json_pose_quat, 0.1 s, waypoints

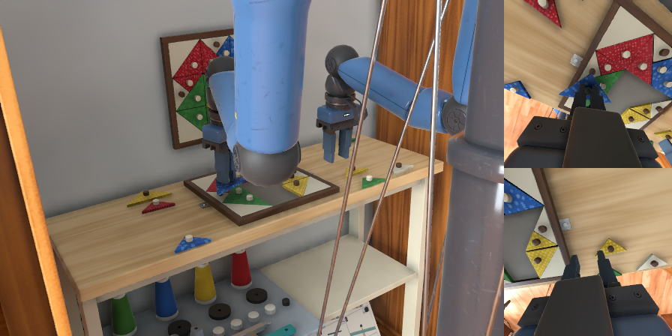R 430 -184 62, 7 0 -100, 0 -100 0, 36. L 467 98 70, 7 3 -100, 33 -94 -1, 12. Base. Camera -443 573 490, 80 -48 -37, -53 -85 -6
{"right": {"position": [0.430, -0.184, 0.062], "rotation": [0.002, -0.999, -0.001, -0.037], "gripper": 0.036}, "left": {"position": [0.467, 0.098, 0.070], "rotation": [0.010, -0.985, -0.166, -0.036], "gripper": 0.012}, "base": [0.000, 0.000, 0.000]}

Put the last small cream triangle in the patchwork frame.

{"right": {"position": [0.420, -0.209, 0.061], "rotation": [0.000, -0.999, -0.026, -0.036]}, "left": {"position": [0.477, 0.064, 0.070], "rotation": [0.007, -0.976, -0.214, -0.034], "gripper": 0.000}}
